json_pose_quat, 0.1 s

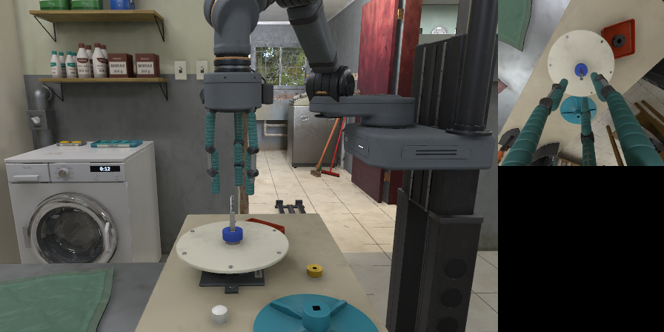R 461 327 176, 0 0 -100, -17 -99 0, 56. Camera 435 942 350, 0 -98 -22, -100 0 -1
{"arm": {"position": [0.461, 0.327, 0.176], "rotation": [0.002, 0.996, -0.086, -0.002], "gripper": 0.056}}

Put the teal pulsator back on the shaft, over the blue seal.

{"arm": {"position": [0.438, 0.361, 0.185], "rotation": [0.003, 0.998, -0.063, -0.002]}}
